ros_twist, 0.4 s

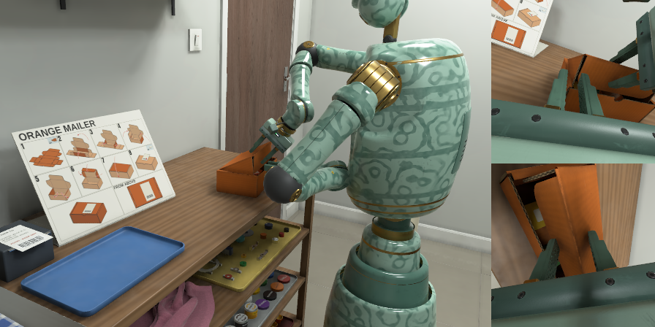R 455 19 118, 63 6 -77, 77 8 63, 43. L 374 116 119, 100 -3 -3, -3 -99 10, 17. Base. Camera -104 1320 535, 40 -86 -30, -90 -43 3

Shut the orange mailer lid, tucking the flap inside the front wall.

right_twist: {linear: {x: -0.012, y: 0.002, z: -0.019}, angular: {x: 0.01, y: -0.12, z: 0.00}}
right_gripper: {position: 0.042}
left_twist: {linear: {x: 0.000, y: 0.000, z: 0.000}, angular: {x: 0.00, y: 0.00, z: 0.00}}
left_gripper: {position: 0.017}
cmd_vel: {linear: {x: 0.000, y: 0.000}, angular: {z: 0.000}}
